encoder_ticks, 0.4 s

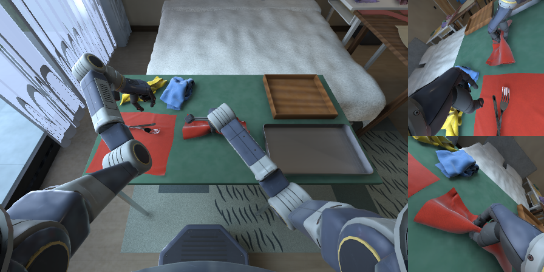R joints 4 28 -40 79 -4 -71 38, 533 -39 827, 1 0 -100, 100 0 1, 2, tips 15 33 125, 22 50 126, 5 49 125, -13 48 122, -27 49 109. L joints -1 50 32 60 12 -99 -77, 576 229 912, 0 0 -100, -53 85 0, 14, tips 15 -26 124, 15 -68 125, 6 -44 74, -10 -40 66, -22 -39 59. Torso joints 600. Base. Head 0 57. Camera 73 0 1452, 56 0 -83, 0 -100 0
2089,2364,1597,2948,2002,1239,2475,2,15,33,125,22,50,126,5,49,125,-13,48,122,-27,49,109,2034,2619,2412,2733,2185,916,1169,14,15,-26,124,15,-68,125,6,-44,74,-10,-40,66,-22,-39,59,600,0,0,2048,2047,2699

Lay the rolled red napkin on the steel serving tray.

2086,2381,1604,2972,2013,1202,2466,0,19,63,112,19,33,117,5,42,121,-13,47,121,-27,50,109,2034,2618,2412,2734,2185,916,1169,15,15,-27,124,15,-68,125,6,-44,75,-10,-40,66,-21,-40,59,600,0,0,2048,2047,2699
